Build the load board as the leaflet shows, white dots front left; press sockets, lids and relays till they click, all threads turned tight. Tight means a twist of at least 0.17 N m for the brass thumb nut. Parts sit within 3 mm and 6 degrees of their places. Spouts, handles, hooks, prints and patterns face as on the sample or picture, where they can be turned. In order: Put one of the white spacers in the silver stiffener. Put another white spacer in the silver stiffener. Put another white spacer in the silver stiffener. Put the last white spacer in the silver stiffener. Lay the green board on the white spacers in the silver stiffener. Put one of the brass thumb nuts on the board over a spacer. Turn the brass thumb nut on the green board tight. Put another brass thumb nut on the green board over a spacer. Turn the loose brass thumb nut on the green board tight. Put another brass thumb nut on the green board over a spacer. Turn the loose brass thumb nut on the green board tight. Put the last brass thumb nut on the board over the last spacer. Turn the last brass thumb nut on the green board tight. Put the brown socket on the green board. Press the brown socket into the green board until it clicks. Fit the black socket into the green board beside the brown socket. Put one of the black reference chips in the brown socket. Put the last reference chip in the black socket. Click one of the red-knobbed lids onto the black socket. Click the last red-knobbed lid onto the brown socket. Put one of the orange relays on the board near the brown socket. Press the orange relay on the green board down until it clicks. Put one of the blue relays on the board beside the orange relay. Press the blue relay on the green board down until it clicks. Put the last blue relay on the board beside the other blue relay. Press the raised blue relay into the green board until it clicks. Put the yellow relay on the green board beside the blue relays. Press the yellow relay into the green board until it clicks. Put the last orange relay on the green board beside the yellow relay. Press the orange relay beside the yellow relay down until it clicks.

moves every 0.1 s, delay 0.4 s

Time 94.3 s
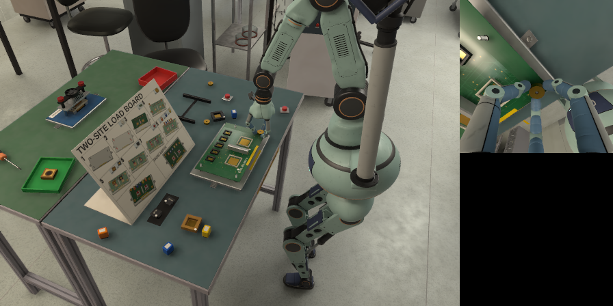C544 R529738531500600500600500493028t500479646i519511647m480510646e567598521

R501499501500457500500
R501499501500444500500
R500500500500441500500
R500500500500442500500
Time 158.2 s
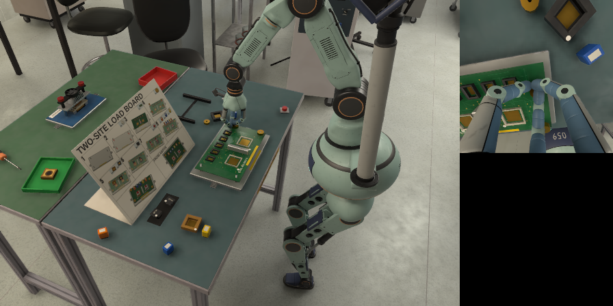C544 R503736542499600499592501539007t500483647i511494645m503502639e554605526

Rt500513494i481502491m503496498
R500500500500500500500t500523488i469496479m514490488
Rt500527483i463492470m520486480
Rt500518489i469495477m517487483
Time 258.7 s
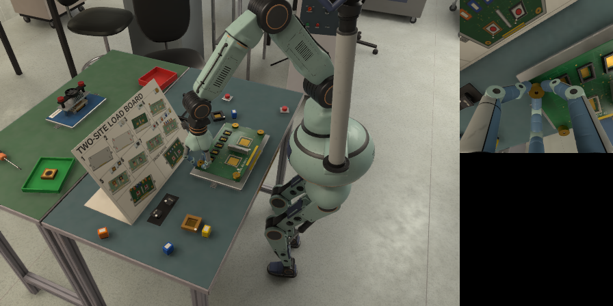C544 R472736486500600500599500515019t500483645i515508646m485509646e527611513

R500500500500557500500
R500500500500557500500i471488481
R500500501500558500500
R500500501500558500500
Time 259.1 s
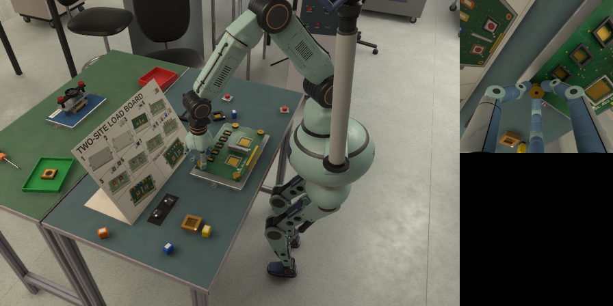C544 R473736486500600500591500458019t500483645i515508646m485509646e527611513

R500500500500557500500
R500500500500557500500
R500500500500557500500
R500500500500557500500
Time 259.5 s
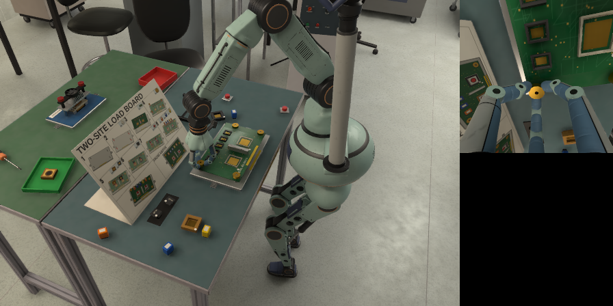C544 R473736486500600500526500403019t500483645i515509646m484509646e527611513

R500500500500558500500
R500500500500557500500
R499500501500557500500
R499500501500557501500
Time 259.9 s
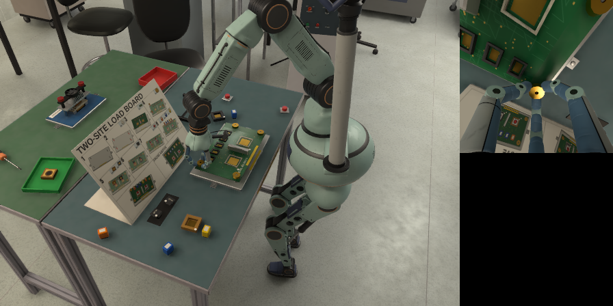C544 R473736486500600500443500418019t500483645i515509646m484509646e527611513

R500500501500557501500
R500500501500557500500
R499500501500558500500
R500500501500557500500
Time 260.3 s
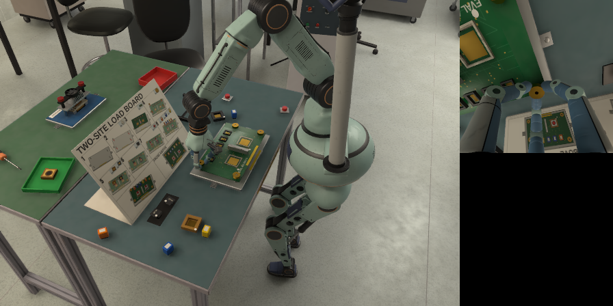C544 R473736486500600500400500491019t500483645i515509646m485509646e527611512

R500500501500557500500
R500500501500558500500
R500500501500557500500
R500500501500556500500
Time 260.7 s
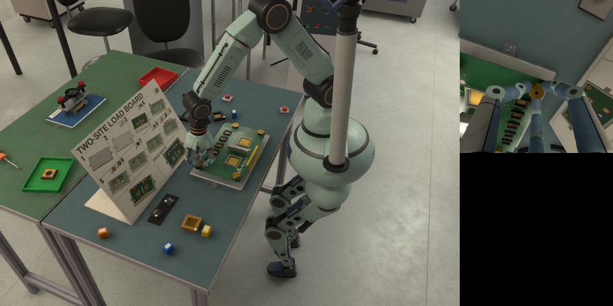C544 R473736486500600500429500570019t500483645i515509646m485509646e527611512

R501500501500557500500t500515492i478490487m523487485
R501500501500557500500t500505498i492497497m508495497
R501500501500549500500t500499500i501501500m499501500
R501499501500509500500t500498500i502502500m497502500
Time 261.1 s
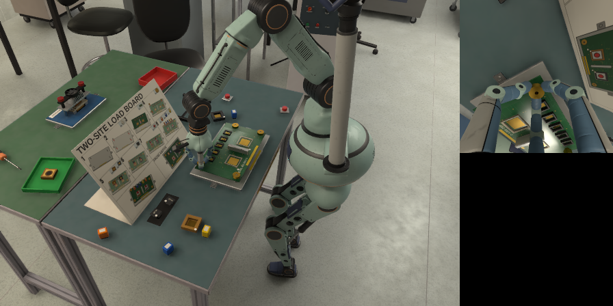C544 R472736486500600500508500600019t500483645i515509646m484509646e526611513

R500500500500466500500t500496500i504503500m496503500
R500500500500446500500t500498499
R500500500500442500500
R500500500500442500500t500499500i502501500m498501500
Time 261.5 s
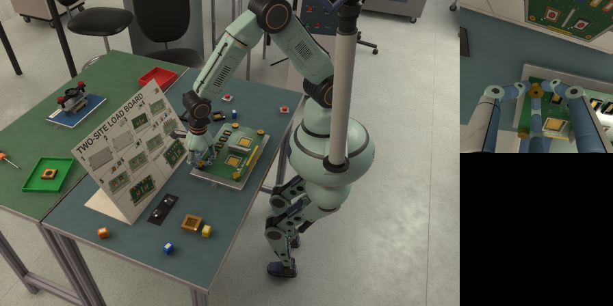C544 R473736486500600499560500580024t500479646i517509646m483510647e527611513

R500500500500442500500
R500500500500443500500t500498501
R500500500500442500500i501501500
R500500500500442500500
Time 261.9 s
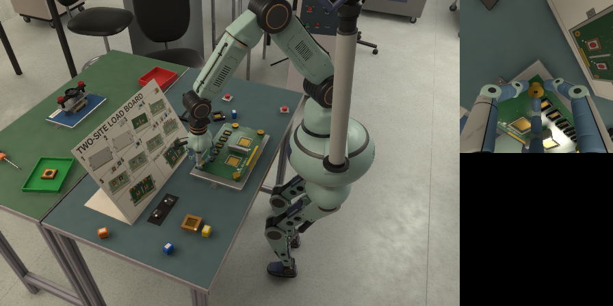C544 R473736486500600500479500598030t500477645i520511646m480512647e526611513

R500500500500443500500
R500500500500442500500
R500500500500443500500
R500500500500443500500
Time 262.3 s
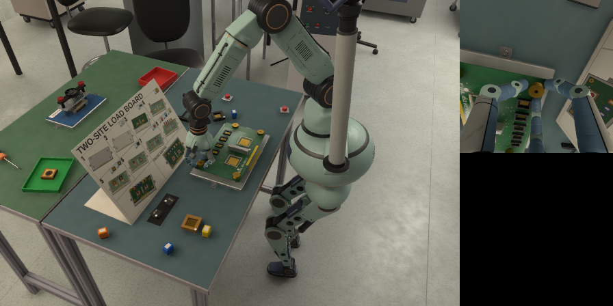C544 R473736486500600500412500547033t500476646i521512646m479512647e527611513

R500500500500442500500
R500500500500443500500
R500500500500443500500
R499500500500442500500
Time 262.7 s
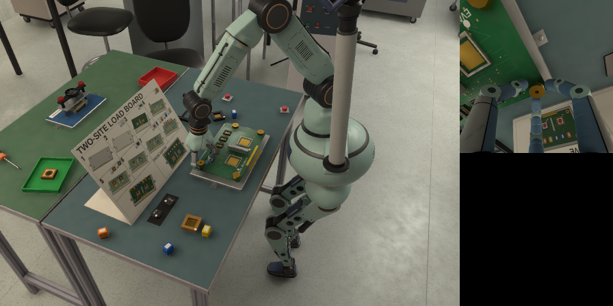C544 R473736486500600500408500462033t500476646i521513646m479512647e527611513

R499499500501442500500
R500500500501442500500
R501500500500443500500
R500500500500442500500
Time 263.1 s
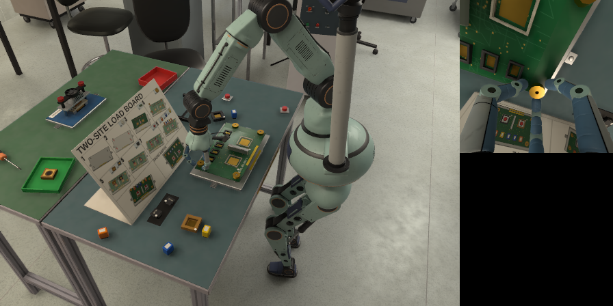C544 R473736486500600499481499402033t500476646i521513646m479512647e527611513

R500500500500442500500
R500500500500442500500
R500500500500442500500t500505500i496497500m505497499
R500500500500443500500
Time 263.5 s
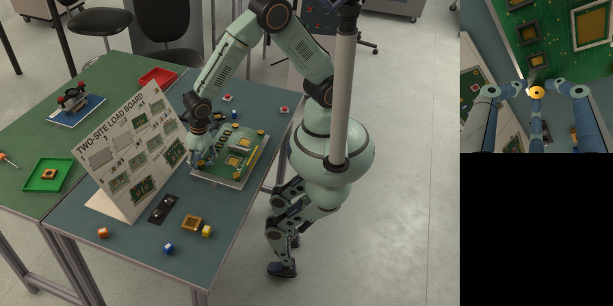C544 R473736486500600500554500416033t500476646i521513646m479512647e527611513

R500500500501447500500t500505500m505497500
R500500500500467500500t500505500i496498500m504498500
R500500500500488500500t500502500i496498500m500501500
Rt500499500i496498500
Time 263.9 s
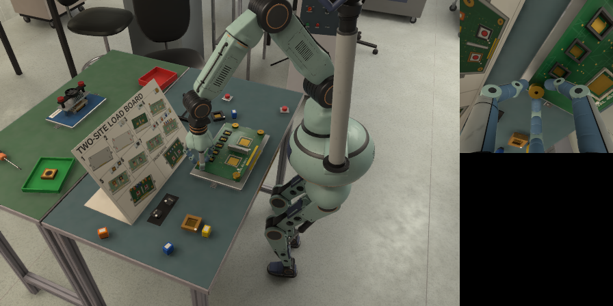C544 R473736486500600499599500489027t500479646i519511647m481511646e527611513

Rt500505498i495497498m508496497
Rt500513494i487492492m517490491
Rt500519491i480489487m523486487
hold
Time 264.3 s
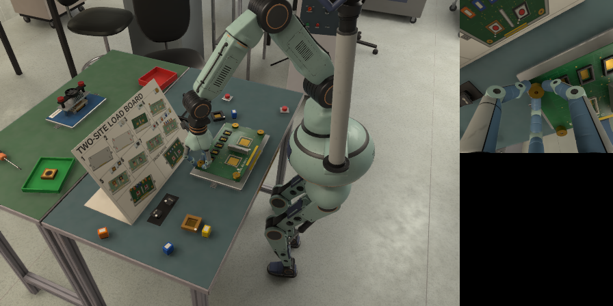C544 R473736486500600500598500518024t500480647i516509647m482511647e527611513

R500501500
hold
Rt500516492
hold
hold
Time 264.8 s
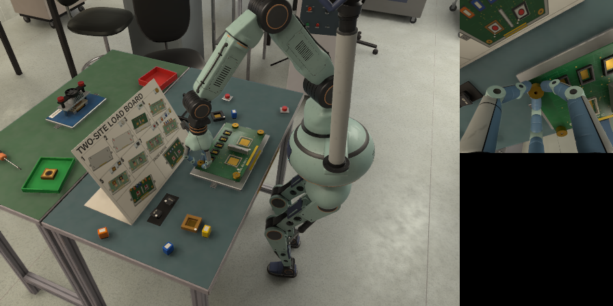C544 R473736486500600500598500518019t500483646i515508646m484509646e526611513

R501500500500524500500i481491489
R501500500500549500500
R500500500500557500500t500518491i479491487m522485486
R500500500500557500500t500520490i477489485m524484484
R500500500500558500500t500522488i474488483m527482481
R500500500500558500500t500522487i473487481m528481479
R500500500500558500500
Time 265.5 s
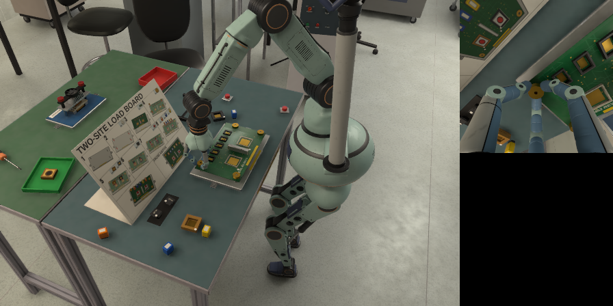C544 R473736486500600500596500472019t500483646i515508646m484510646e527611513

R499500500500558500500m528481480
R499500500500558500500
R499500500500558500500
R499500500500558500500
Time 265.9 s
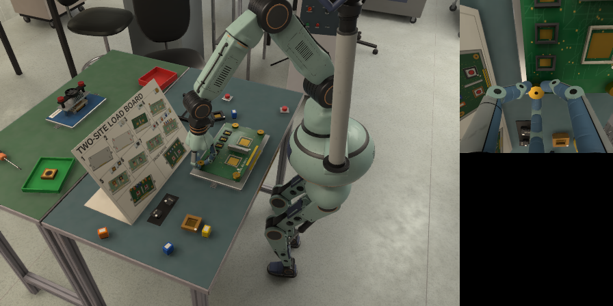C544 R473736486500600500539500408019t500483646i515508646m484510646e527611513

R499500500500558500500
R499500501500557500500
R499500501500557500500
R499500501500557500500i472488481m527480480
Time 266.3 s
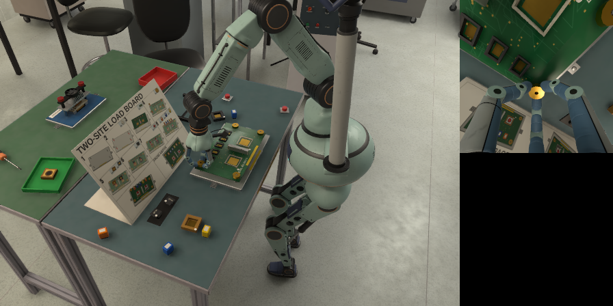C544 R473737486500600500454500411019t500484646i515508646m484510646e527611512

R499500502500558500500
R499500502500558500500
R500500502500557500500
R500500502500558500500
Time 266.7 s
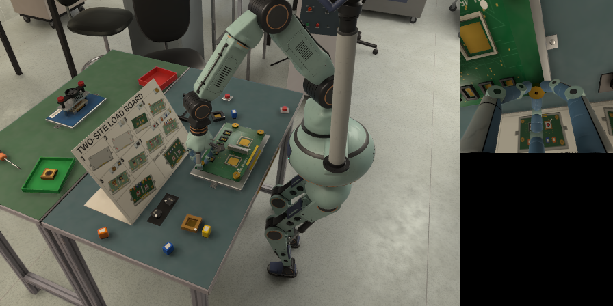C544 R473737486500600500402500478019t500483646i515508646m484510646e526611512

R500500502500558500500
R501500502500558500500
R501500502500558500500
R501500502500558500500
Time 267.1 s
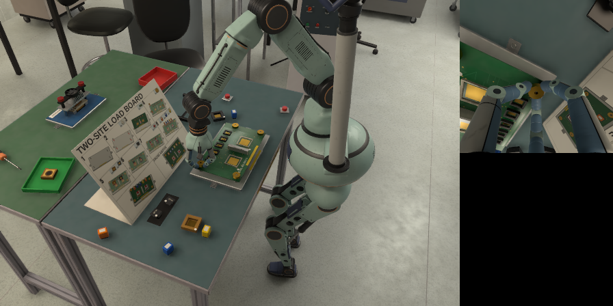C544 R473737485500600500421500561019t500483646i515508646m484509646e526612512

R501500501500558500500t500517491i479491487m521485486
R501500501500558500500t500506498i492497497m508494497
R501500501500549500500t500499500i501500500m499501500
R501500500501509500500t500497500i503502500m498502500
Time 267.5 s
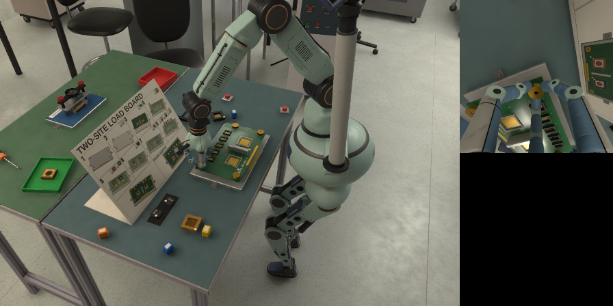C544 R472737486500600499496501600019t500483646i514508646m484509646e526612513

R501501500501465500500t500496499i504503499m496502499
R501501500500446500500t500495500i505504500m496503500
R500500500500443500500t500495500
R500500500500442500500t500498500
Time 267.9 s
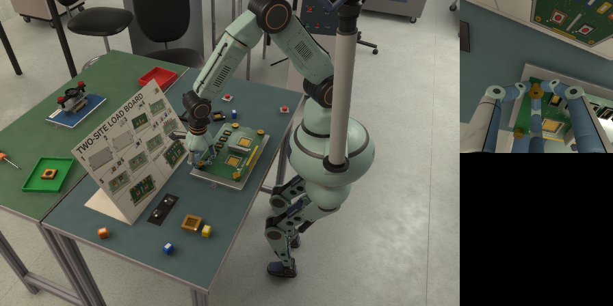C544 R472736486500600499564500577022t500481647i516508646m483510647e526611513

R500500500500442500500
R500500500500443500500
R499500500500443500500
R499500500500442500500
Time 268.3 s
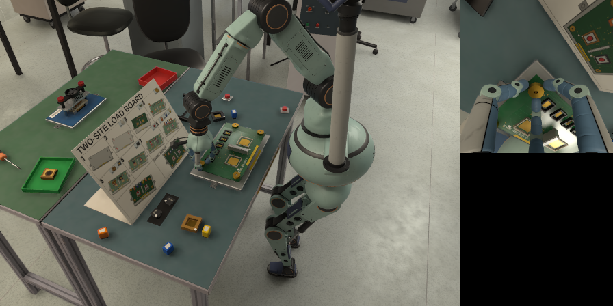C544 R473737486500600500490500600033t500475646i521512646m479512647e526611512

R500500500500442499500
R500500500500443499500
R500500500500443500500
R500500500500442500500
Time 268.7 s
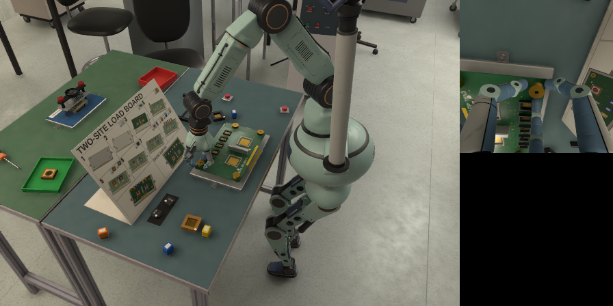C544 R473737486500600500417500556033t500475646i521512646m478513647e526611512

R500500500500442500500
R500500500500442500500
R500500500500443500500
R500500500500442500500
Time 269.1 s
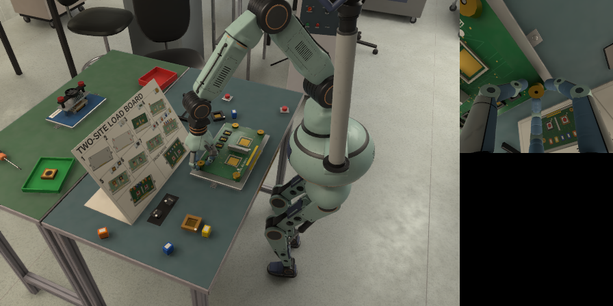C544 R473737486500600500404500472034t500475646i521512646m478513647e526612513

R500500500500443500500
R500500500500443500500
R500500500500442500500
R500500500501442500500
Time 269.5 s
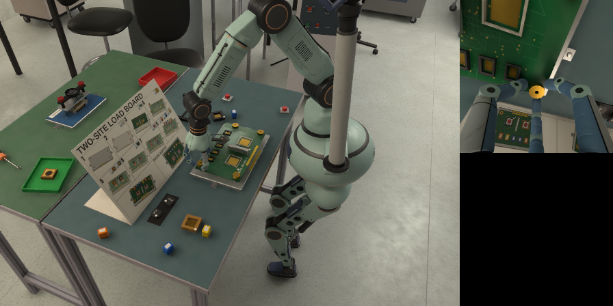C544 R473737486500600499460500408034t500475646i521512646m478513647e526612513

R500500500500442500500
R501500500500443500500
R500500500500443500500t500504501i497498501m504497500
R500500500500442500500
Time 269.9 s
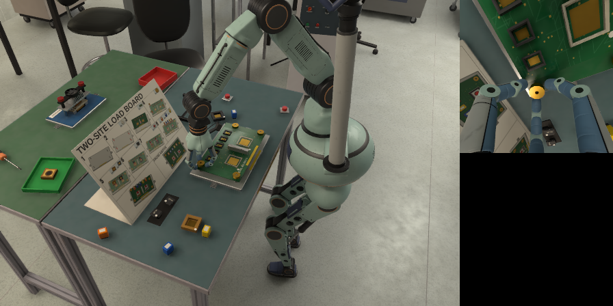C544 R473737486500600500545499411034t500475646i521512646m478513647e526612512

R500501500500446500500t500504500i496498500m504497500
R500500500500467500500t500506500i495497500m505497500
R500500500500488500500t500506500i495497500m505498500
Rt500500499i495498500m501500500
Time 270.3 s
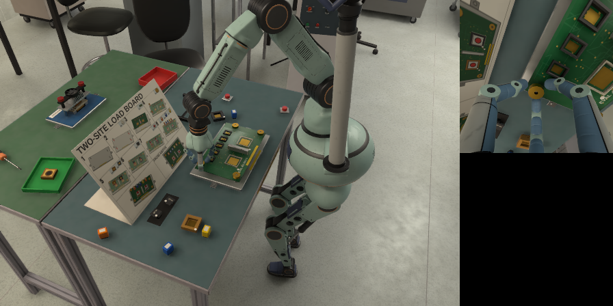C544 R473737486500600500597500478031t500477647i520511647m480512647e526612512

Rt500505498i494497497m507496497
R501500500500505500500t500514493i483491490m518490490
R500500500500525500500t500519491i479488486m523487486
R500500500500546500500i480489487
